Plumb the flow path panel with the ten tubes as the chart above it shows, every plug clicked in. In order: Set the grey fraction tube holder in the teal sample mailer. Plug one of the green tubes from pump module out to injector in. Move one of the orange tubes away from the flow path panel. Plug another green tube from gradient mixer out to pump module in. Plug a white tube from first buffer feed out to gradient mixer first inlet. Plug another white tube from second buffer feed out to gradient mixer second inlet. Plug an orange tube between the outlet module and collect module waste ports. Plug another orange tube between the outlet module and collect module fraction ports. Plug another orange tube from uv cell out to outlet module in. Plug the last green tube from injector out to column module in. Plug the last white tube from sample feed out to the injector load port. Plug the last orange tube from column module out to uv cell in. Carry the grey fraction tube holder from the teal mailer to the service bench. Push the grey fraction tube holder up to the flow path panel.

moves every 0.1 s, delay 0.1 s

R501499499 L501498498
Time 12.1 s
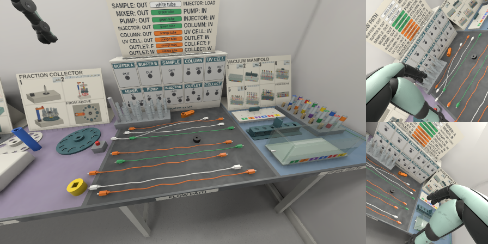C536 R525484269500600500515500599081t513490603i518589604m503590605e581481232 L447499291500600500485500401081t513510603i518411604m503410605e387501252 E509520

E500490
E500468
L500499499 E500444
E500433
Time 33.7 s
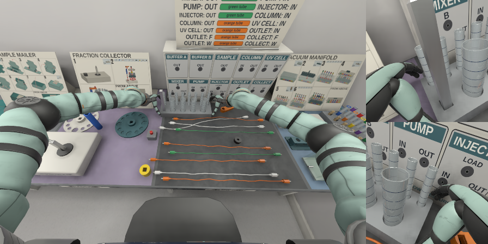C552 R538628374453588501503500600081t513478596i518601597m503601598e599575289 L469627376547588499497500400081t513523596i517399597m503398598e406560300 E500546

R494509499 L506509498
R497504499 L503504498
hold
hold
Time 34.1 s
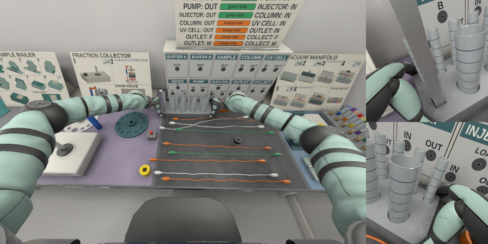C552 R536630374453588502503500600081t513478596i518601597m503601598e597577290 L471630376547588499497500400081t513523596i517399597m503398598e407562300 E500546

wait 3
R500497498
hold
hold
R499498498
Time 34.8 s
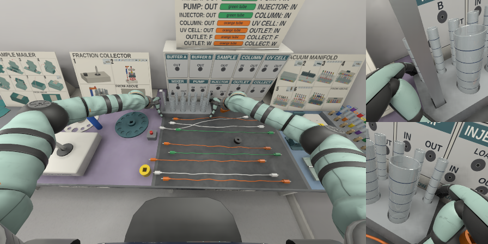C552 R536630374453588502503500600081t513478596i518601597m503601598e597576290 L471630376547588499497500400081t513523596i517399597m503398598e407562300 E500546

hold
Rt500501501i500497502m500497502 Lt500498502i500502502m500503502
Rt500504503i500495503m500495503 Lt500495503i500504503m500505503
Ri500495503m500495503 Li500505503m500505503
Rt500504502i500500499m500495503 Lt500496502i500506504m500505503
Ri500501499m500501500 Lt500502499i500501500m500505503
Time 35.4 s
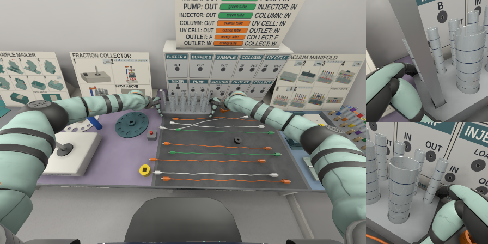C552 R536630374453588502503500600081t513481599i518598599m503597601e597576289 L471630376547588499497500400081t513519598i517402599m503403601e407562300 E500546

Rt500502501m500501499 Lm500505503
Rt500505502i500497502m500497501 Lt500487504i500512504m500505500
Rt501521505i499485505m500489502 Lt501469508i500523507m500511501
Rt502539504i499474506m500483503 Lt503455506i499532506m500517501
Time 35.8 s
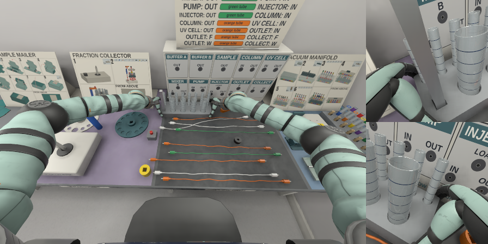C552 R536630374453588502503500600081t512485600i518598599m503596601e597576289 L471630376547588499497500400081t513517599i518406601m503406603e407562300 E500546

Rt503543502i499473505m500481502
Rt502542502i500474505m500481503 Lt502457503i499531504m500518501
L501499498
Lm500518502
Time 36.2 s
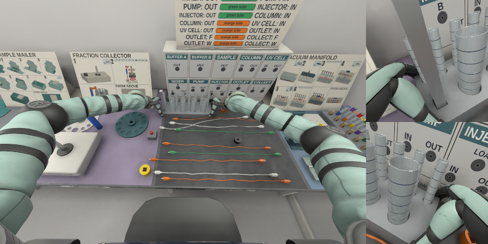C552 R536630374453588502503499600081t513488601i518594600m503595602e597577290 L471630377547588499497501400081t513514601i518407601m503407603e407562300 E500546

hold
hold
hold
hold
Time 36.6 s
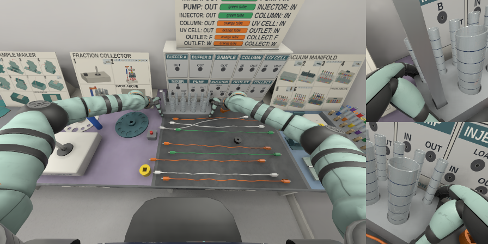C552 R536630374453588502503500600081t512488602i518595600m503595602e597576290 L471630376547588499497501400081t513513601i518406601m504406603e407562300 E500546

hold
Lt502460502i499532505m500520501
hold
Li499534506m500522502
Rm501479502
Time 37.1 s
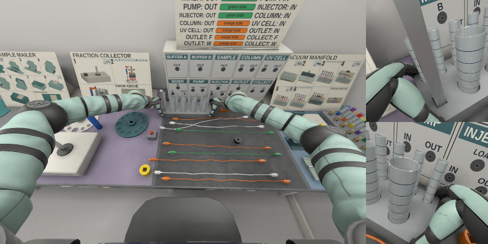C552 R536630374453588501502500600081t512489602i518596599m503596602e597576290 L471630376547588499497500400081t513512602i518404600m503405603e407562300 E500546

Lt501462502i499536506m500523502
hold
R498496499 L501497499
R498491499 L500492499t501464502m500524502
R498483498 L500484499
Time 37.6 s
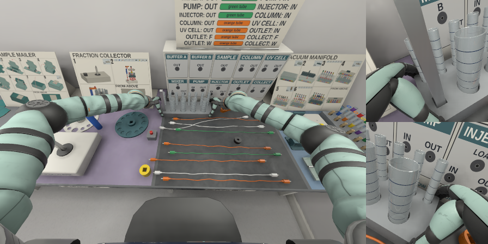C552 R536629374453588501502500600081t512489602i518597599m503596602e597576289 L470629376547588498497500400081t513512602i518404600m503405603e406561299 E500546

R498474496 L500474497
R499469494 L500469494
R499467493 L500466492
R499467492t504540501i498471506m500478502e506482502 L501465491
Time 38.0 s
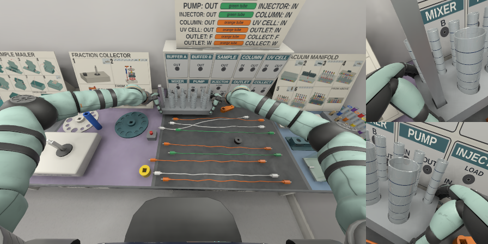C552 R536617372453588501503500600081t512490603i518596600m503596602e601571289 L470617374547588499497500400081t512512602i518408602m502405603e403555298 E500546

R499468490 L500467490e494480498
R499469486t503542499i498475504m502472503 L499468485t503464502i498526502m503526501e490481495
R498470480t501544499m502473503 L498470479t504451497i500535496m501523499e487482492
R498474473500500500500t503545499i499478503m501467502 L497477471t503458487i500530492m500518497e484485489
